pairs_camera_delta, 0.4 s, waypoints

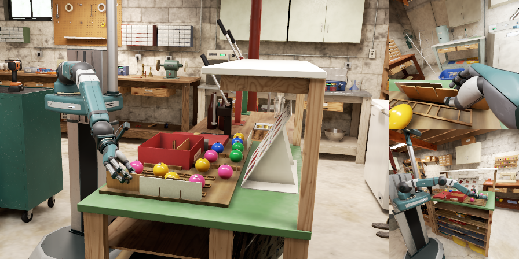R -204 148 1262, 73 67 -15, -32 13 -94, 25, tips 15 27 124, 21 67 125, 4 66 125. Base. Camera 1308, 3 -98 -20

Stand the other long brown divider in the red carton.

position x=+0 y=+0 z=+0 rotation rx=-0.1 ry=+0.4 rz=+0.6 grip=-15 thumb thumb_x=+0 thumb_y=+8 thumb_z=+0 index index_x=+0 index_y=-8 index_z=+0 middle middle_x=+0 middle_y=-9 middle_z=+0 | base forward=+1 left=+0 turn_left=+0.0
